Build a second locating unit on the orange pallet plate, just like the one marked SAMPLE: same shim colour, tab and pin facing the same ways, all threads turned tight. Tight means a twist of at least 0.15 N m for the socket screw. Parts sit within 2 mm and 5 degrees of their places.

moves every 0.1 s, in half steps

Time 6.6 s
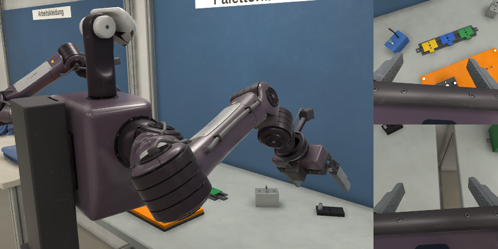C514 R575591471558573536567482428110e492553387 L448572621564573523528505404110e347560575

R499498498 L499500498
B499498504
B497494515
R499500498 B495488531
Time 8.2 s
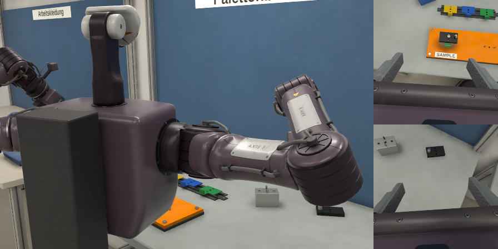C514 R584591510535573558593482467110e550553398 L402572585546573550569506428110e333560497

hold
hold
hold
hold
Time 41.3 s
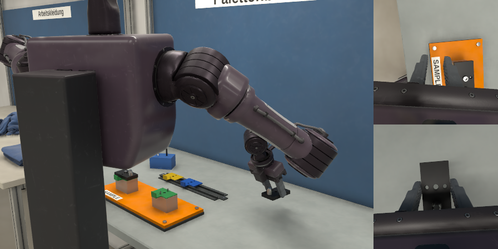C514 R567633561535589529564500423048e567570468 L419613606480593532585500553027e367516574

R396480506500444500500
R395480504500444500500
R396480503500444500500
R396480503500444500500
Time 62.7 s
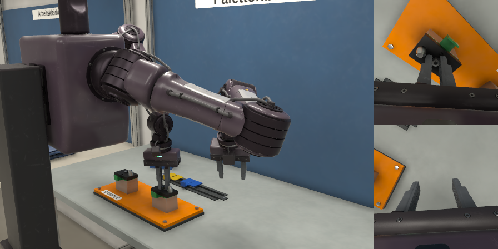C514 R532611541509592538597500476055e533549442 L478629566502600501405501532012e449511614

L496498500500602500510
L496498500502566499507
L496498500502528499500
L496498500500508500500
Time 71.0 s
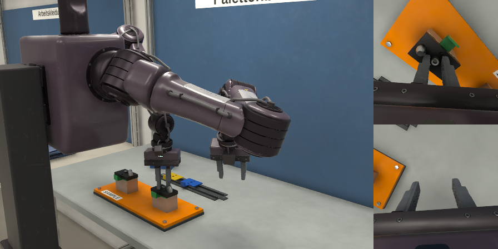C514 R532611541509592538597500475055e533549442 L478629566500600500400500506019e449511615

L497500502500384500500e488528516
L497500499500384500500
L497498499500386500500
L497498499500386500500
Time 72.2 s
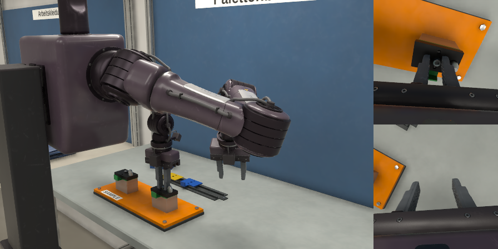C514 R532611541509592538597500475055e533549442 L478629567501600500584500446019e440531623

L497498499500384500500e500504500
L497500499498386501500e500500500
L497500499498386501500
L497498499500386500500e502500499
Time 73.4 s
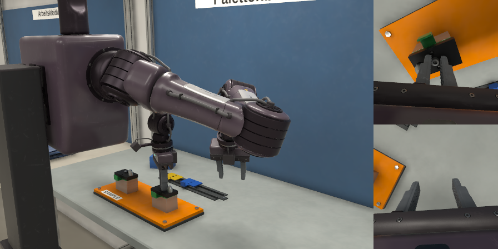C514 R532611541509592538597500475055e533549442 L478629566500600500475500597012e439535623

L497498499500492500500
L497498502
hold
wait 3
L497498502500548500500
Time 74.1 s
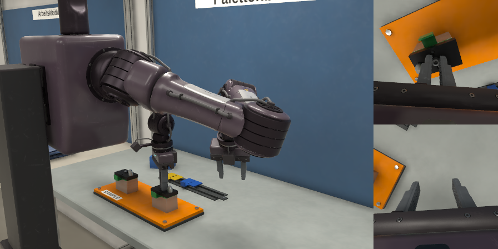C514 R532611541509592538597500475055e533549442 L478629566500600500473500596012e439535623

L497498502500598500500
L497498502500614500500e510474497
L497498502502616499500
L497498502502616499500
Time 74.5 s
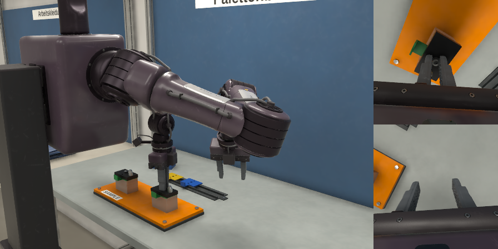C514 R532611541509592538597500475055e533549442 L478629566500600500550500587012e441531622

L497498502502616499500e511470496
L497498502502616499500
L497498502502614499500
L497498502500614500500e513468490
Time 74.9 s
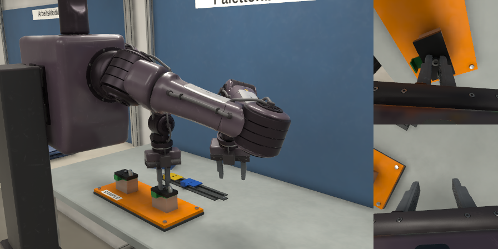C514 R532611541509592538597500475055e533549442 L478629566500600500599500517012e443526621

L497498502500614500500
L497498502501614497500
L496498500501614497500e513470486
L496498500502616499500
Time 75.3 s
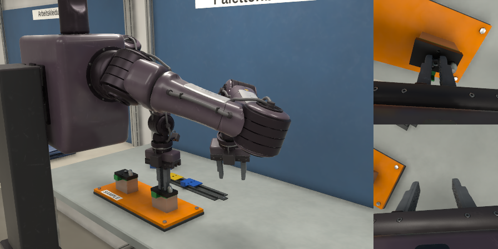C514 R532611541509592538597500475055e533549442 L478629566500600500576500435012e446519619

L496498500502616499500
L496498500500614500500e514468483
L496498500500614500500
L496498500500614500500e505490493
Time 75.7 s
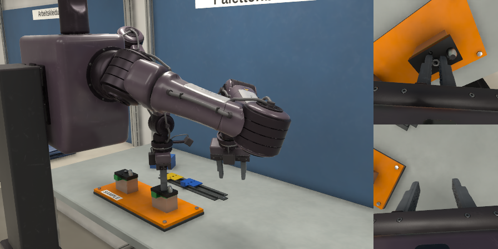C514 R532611541509592538597500476055e533549442 L478629566500600500499500400012e449512615

L496498500502614499500e497506504
L496498500502614499500e502502499
L496498500500614500500e500500500
L497498502500616500500e500498500
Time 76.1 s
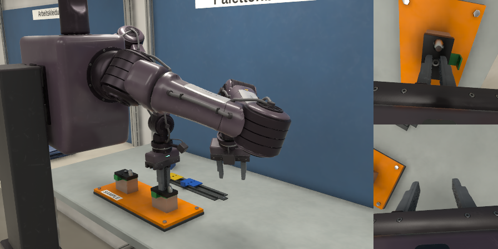C514 R532611541509592538597500475055e533549442 L478629566500600500423500437012e449512615

L497498502500616500500e497504504
L497498502500614500500
L497498502502614499500e500500500
L497498502502614499500
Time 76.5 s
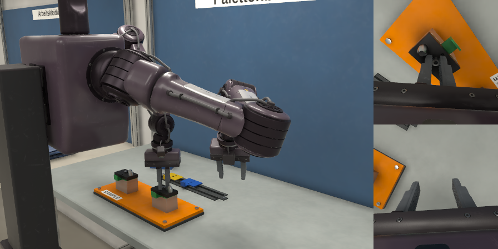C514 R532611541509592538597500475055e533549442 L478629566500600500402500519012e449512615

L497498502500606500510
L497498502500570500507
L497498502500528500500
L497498502500508500500
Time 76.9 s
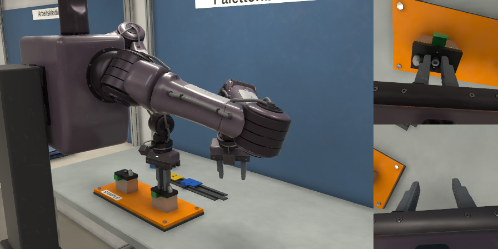C514 R532611541509592538597500475055e533549442 L478629566500600500426500567022e450509613

hold
hold
hold
hold
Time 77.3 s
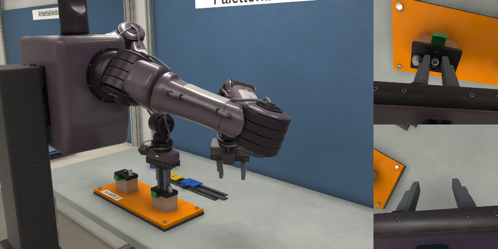C514 R532611541509592538597500476055e533549442 L478629566500600500426500567019e450509613

hold
hold
L496500500500450500500
L496500500500402500500
L498498501500388500500
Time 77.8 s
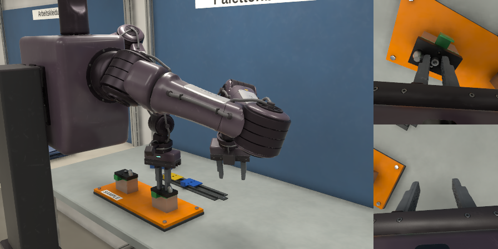C514 R532611541509592538597500475055e533549442 L478629566500600500407500536019e448512615

L498498501500386500500
L497500499500386500500
L496500500500386500500
L496498500500386500500
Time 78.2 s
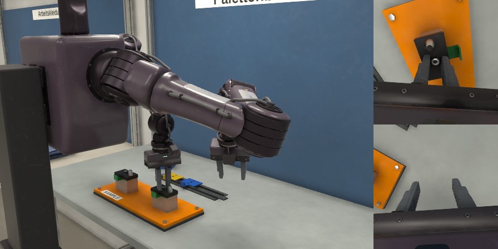C514 R532611541509592538597500475055e533549442 L478629566500600500412500452019e445520619

L497498499500386500500
L498500501500386500500e491526508
L498500501500386500500
L497500499500386500500
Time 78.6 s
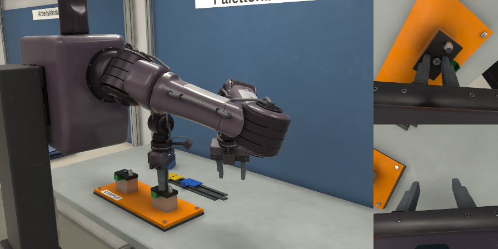C514 R532611541509592538597500475055e533549442 L478629566500600500480500402019e443526621

L497500499500386500500
L498498501500386500500e491522505
L498498501500386500500
L497500499500386500500e493518504
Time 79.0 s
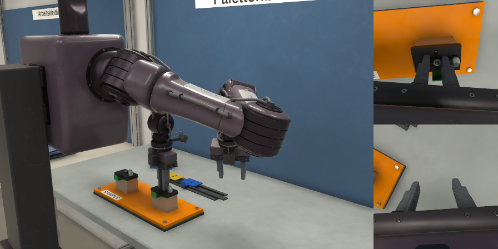C514 R532611541509592538597500475055e533549442 L478629566500600500563500422019e440532623

L497500499500386500500e502500499
L497498499500386500500
L499498498500394500481e502502499
L497500499498432501500
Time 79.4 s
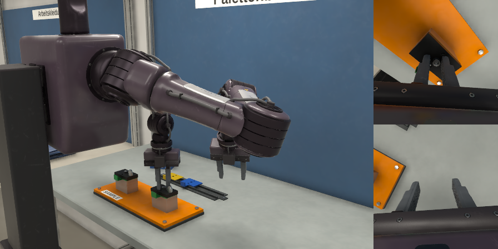C514 R532611541509592538597500475055e533549442 L478629566501600500600499496019e440533623

L497498499500472500500
hold
hold
hold
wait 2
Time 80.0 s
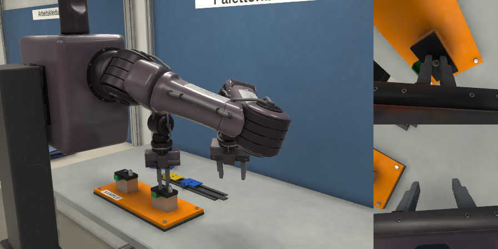C514 R532611541509592538597500475055e533549442 L478629566501600500600499508012e440533623

L497500499500546500500
L497500499500592500500e512474493
L497500499500606500500
L496500500500606500500
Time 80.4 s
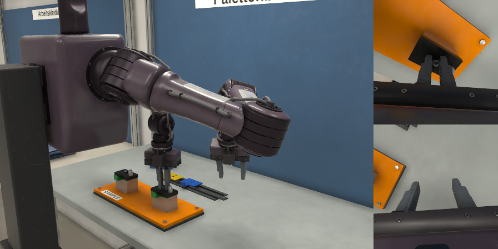C514 R532611541509592538597500475055e533549442 L479629566500600500589499455012e442528622

L495500498500606500500
L495500498502608499500
L495500498502608499500e513474490
L496500500500608500500
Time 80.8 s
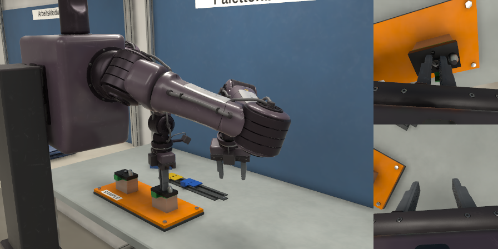C514 R532611541509592538597500475055e533549442 L479629566501600500528500404012e444523620

L494500501500608500500
L494500501500608500500e515470485
L494500501500608500500
L494500501502608499500
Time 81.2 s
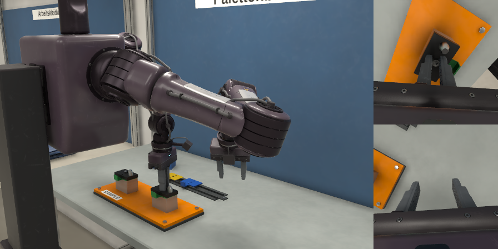C514 R532611541509592538597500475055e533549442 L479629566501600499448500415012e446517618

L495500503502608499500
L495500503503608501500
L495500503502606499500e507488492
L495500503500608500500
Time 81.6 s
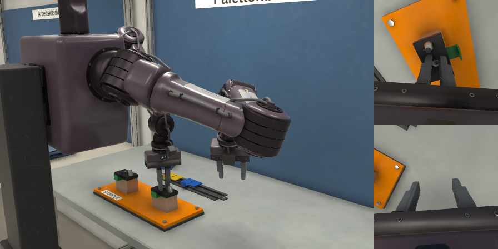C514 R532611541509592538597500475055e533549442 L478629566501600500402501480012e449512615

L497500502500608500500e500502500
L497500502502602499510
L497500502502566499506
L496500500500528500500
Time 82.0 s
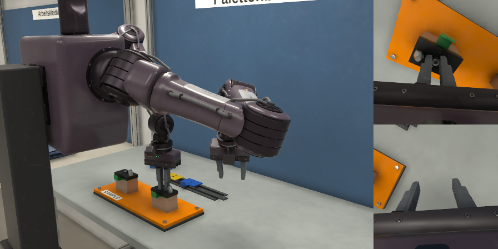C514 R532611541509592538597500476055e533549442 L478629566501600500412500547018e449511614

hold
L500498500
hold
hold
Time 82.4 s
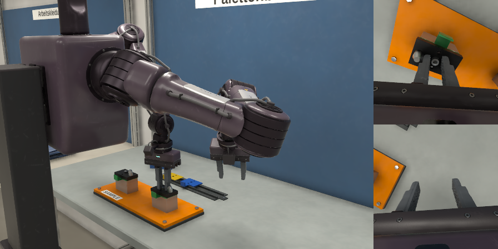C514 R532611541509592538597500475055e533549442 L478629566500600500413500550019e449510614

L497500499
hold
hold
L497478499
L497456504500496500500
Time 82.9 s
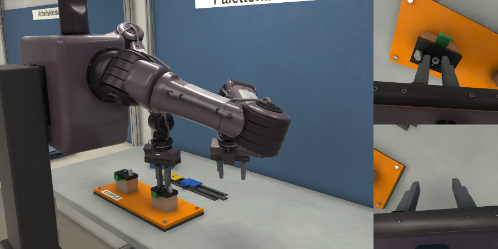C514 R532611541509592538597500475055e533549442 L478626566500600500413500549019e449509614

L497450527500474500500
L495456549500448500500
L496474566500430500500
L497490573500422500500
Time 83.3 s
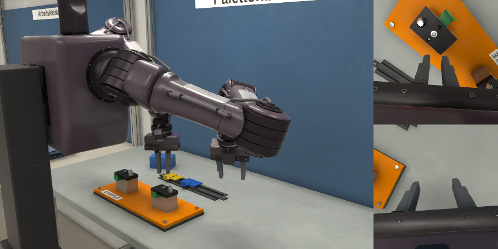C514 R531611541509592538597500475055e533549442 L478619578500600500400500509019e438505621

L496498575500420500500
L496498575500418500500
L496500575500418500500
L495500574500420500500
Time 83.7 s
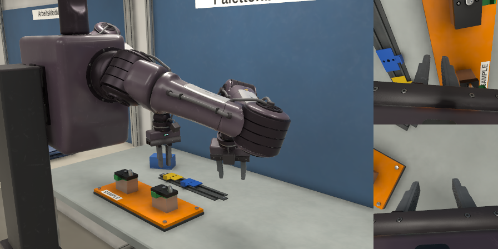C514 R532611541509592538597500475055e533549442 L478619594501600500414500449019e426508628

L495500574501420502500
L497498573501420502500
L498498574500420500500
L498500574502418499500e469508510
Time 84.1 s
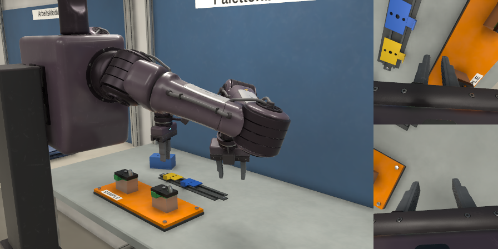C514 R532611541509592538597500475055e533549442 L478619611500600500460500408019e417512631

L495500574502418499500
L497498573500420500500
L497498573500420500500
L495500574500420500500
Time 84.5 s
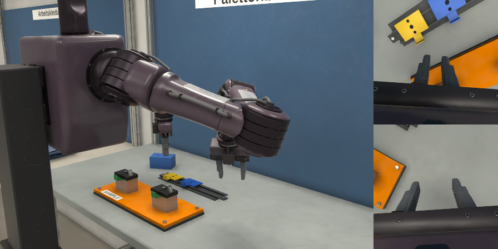C514 R531611541509592538597500475055e533549442 L477619627500600500522500402019e412515633

L497500573500420500500
L497500573500420500500e503508501
L497498573501418502500e507508501
L498498574503418501500
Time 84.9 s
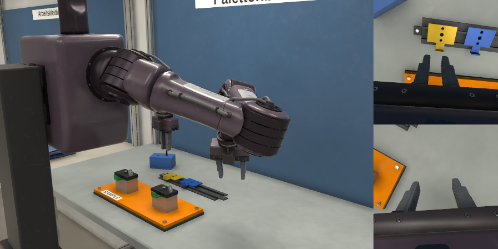C514 R531611542509592538597500476055e533549442 L477619644500600500575500434019e410517634

L497498573502420499500
L497498573500420500500
L497498573500420500500
L499500572502420499500
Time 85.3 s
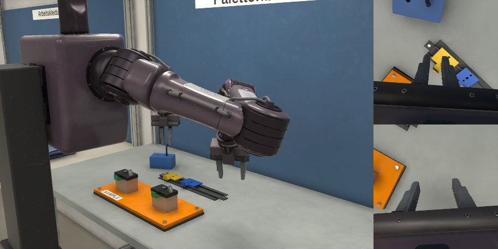C514 R531611542509592538597500475055e533549442 L477619661500600500599500490019e412521634

L496500571500420500500
L496502566500424500500
L497506557503436501500
L498510545501448502500
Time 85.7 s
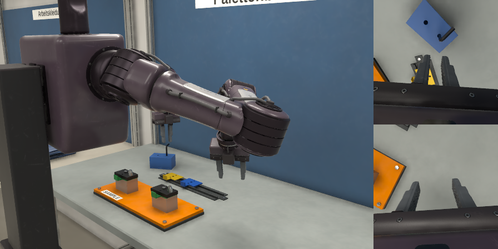C514 R531611542509592538597500475055e533549442 L477620675500600500591500543019e419526632

L499512531500462500500
L497512520502476499500
L496506509502488499500
hold
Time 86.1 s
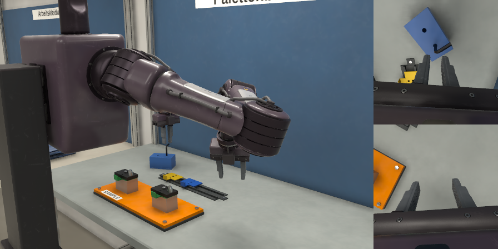C514 R531611542509592538597500475055e533549442 L477623679500600500582500557019e425530630

L498496497
hold
hold
hold
L497498495
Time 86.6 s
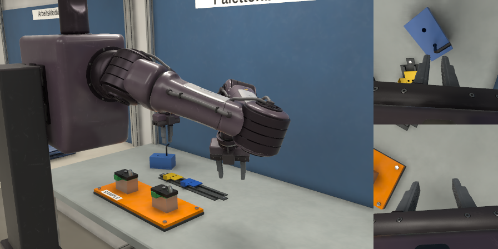C514 R531611542509592538597500475055e533549441 L477622679500600500582500557019e425530630

L498498492
hold
hold
hold
L491486489500482500500
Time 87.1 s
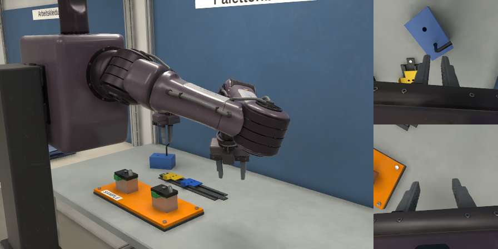C514 R531611542509592538597500475055e533549442 L477622679500600500582500557019e424530631

L487476480500464500500
L479480475501444502500e471490509
L477490472501430502500e473490508
L481494474500422500500e476492506
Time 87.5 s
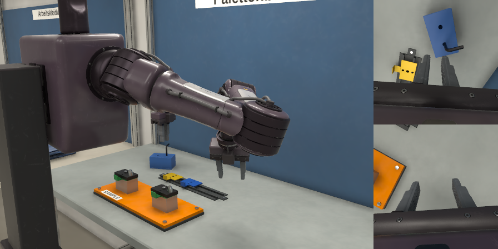C514 R531611542509592538597500476055e533548441 L473619674500600501554500584019e416527633

L484498479500420500500e485494506
L488500486500418500500e492500502
L493496492500418500500e501498497
L495498498498420501500e514498497
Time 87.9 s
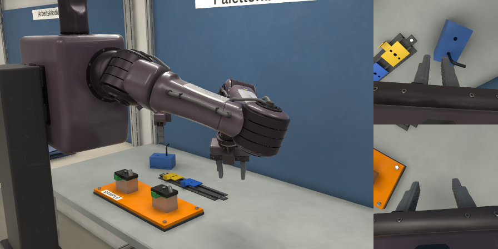C514 R531611542509592538597500475055e533549442 L471619672499600501495499600019e411526634

L499498503498420501500
L503500510500420500500
L506500515500420500500e534508495
L510498522500422500500e546506492
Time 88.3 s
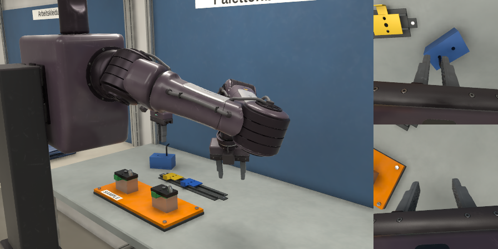C514 R531611542509592538597500476055e533548442 L472619674499600499438500578019e415527633

L515498526500424500500e557512487
L511502524498434501500e561522482
L512506521500448500500e559520478
L508514514501464502500e555520476
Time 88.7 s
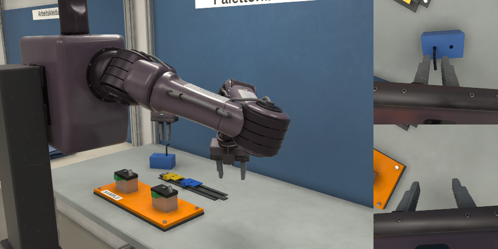C514 R531611542509592538597500475055e533549442 L475620680499600498408500539019e425530630

Re503498505 L505514509502478499500e546522479
L502506503502488499500e531516485
hold
hold
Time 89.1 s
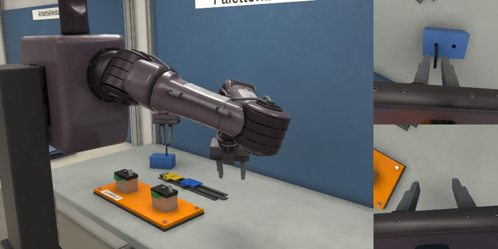C514 R531611542509592538597500475055e533549442 L477622682499600499404500528019e431532628

hold
hold
hold
L494500494
hold
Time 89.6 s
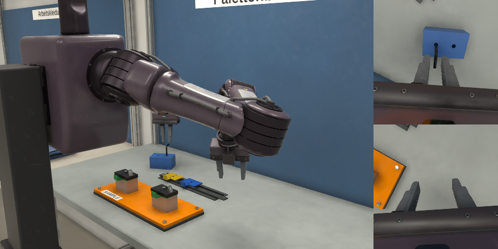C514 R531611542509592538597500475055e533549442 L476622682499600499404500528019e430532628

L494498494
hold
hold
hold
L496514493
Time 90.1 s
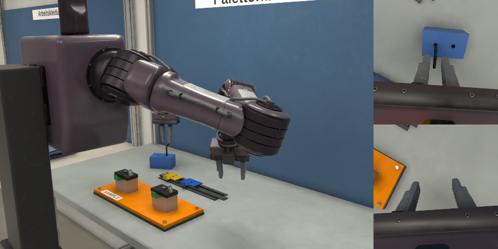C514 R531611542509592538597500475055e533549442 L476623682499600499404500528019e430532628

L497532490
L498540492
L497540495
L497534495499500498500
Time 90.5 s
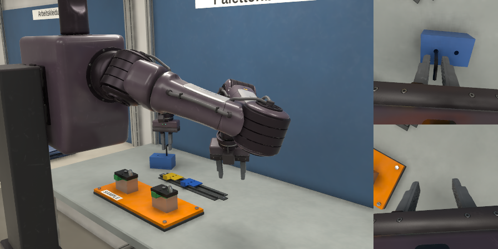C514 R531611542509592538597500475055e533549442 L476632682499600498404500528019e434538626

L496524493
L494512494
hold
hold
